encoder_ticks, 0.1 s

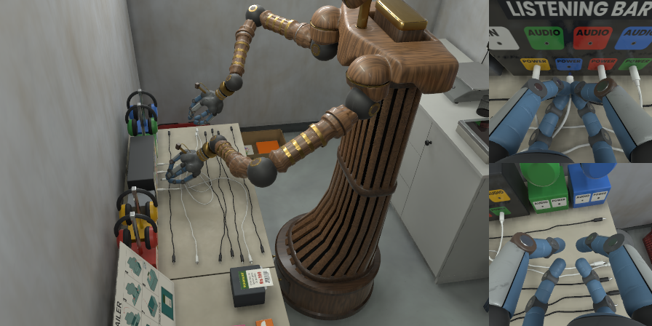R joints 61 94 -118 130 24 -67 -123, 692 -310 174, 70 -12 -70, -61 -61 -50, 30, tips 0 -25 179, 25 0 179, 0 25 179, -25 0 179. L joints 23 68 -109 93 8 -70 -128, 828 -7 56, 81 0 -59, 42 -70 57, 4, tips 0 10 178, 10 0 177, 2 -13 178, -12 2 179. Torso joints 415. Base. Camera 723 1539 1381, -12 -76 -63, -99 15 1
2740,3119,701,3522,2325,1288,649,30,0,-25,179,25,0,179,0,25,179,-25,0,179,2312,2819,804,3105,2143,1251,591,4,0,10,178,10,0,177,2,-13,178,-12,2,179,415,0,0,2048

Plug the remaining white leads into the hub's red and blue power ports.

2740,3119,701,3522,2325,1288,649,30,0,-26,179,25,0,179,0,25,179,-24,0,179,2310,2820,806,3090,2147,1265,587,0,0,2,173,0,0,170,0,2,170,2,0,170,415,0,0,2048
